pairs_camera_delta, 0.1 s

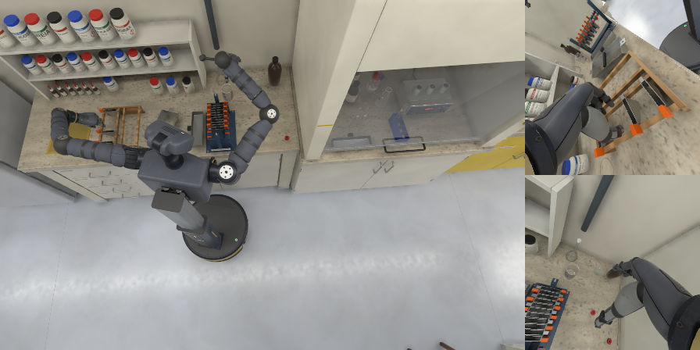R -168 -530 1499, 1 36 93, 18 -92 35, 96, tips 15 -12 123, 21 106 124, 4 106 125, -13 107 122, -28 104 102. L -983 -292 1765, -1 12 99, -100 7 -2, 26, tips 15 -18 124, 15 -76 125, 6 -44 74, -10 -40 66, -22 -40 59. Base. Camera 1690, -1 -36 -93

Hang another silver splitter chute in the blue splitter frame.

R: position x=+1 y=+0 z=+0 | L: position x=-28 y=+3 z=+5 rotation rx=+0.4 ry=-0.1 rz=-0.1 grip=+1 thumb thumb_x=+0 thumb_y=+0 thumb_z=+0 index index_x=+0 index_y=+0 index_z=+0 middle middle_x=+0 middle_y=+0 middle_z=-1 ring ring_x=+0 ring_y=+0 ring_z=-1 little little_x=+0 little_y=+0 little_z=+0 | base forward=+0 left=+0 turn_left=+0.0
